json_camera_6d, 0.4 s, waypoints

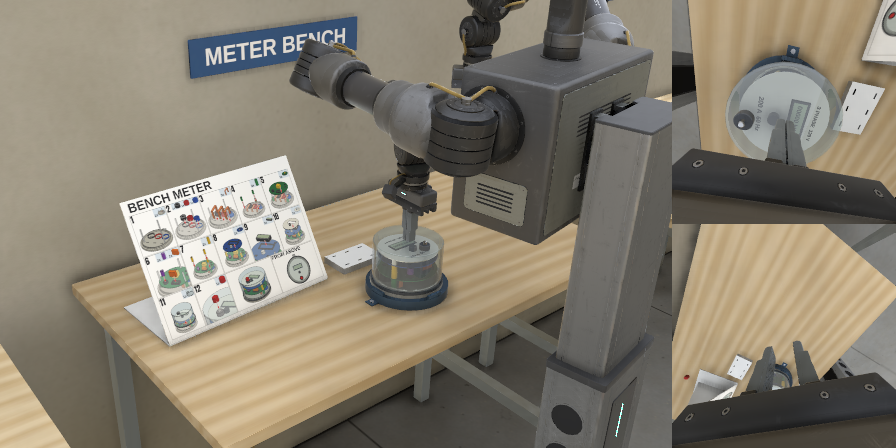R 334 -266 1886, -2 90 43, 99 7 -11, 26. L 162 24 1694, -2 90 44, -60 -37 71, 0. Base. Camera 893, 1 -90 -43
{"right": {"position": [0.334, -0.266, 1.886], "rotation": [0.132, -0.424, 0.896, 0.991, 0.072, -0.112], "gripper": 0.026}, "left": {"position": [0.162, 0.024, 1.694], "rotation": [-0.803, 0.251, -0.541, -0.596, -0.365, 0.715], "gripper": 0.000}, "base": [0.000, 0.000, 0.000]}

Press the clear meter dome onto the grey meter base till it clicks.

{"right": {"position": [0.332, -0.267, 1.888], "rotation": [0.133, -0.424, 0.896, 0.991, 0.069, -0.114], "gripper": 0.026}, "left": {"position": [0.160, 0.025, 1.697], "rotation": [-0.801, 0.251, -0.543, -0.598, -0.362, 0.715], "gripper": 0.005}, "base": [0.000, 0.000, 0.000]}
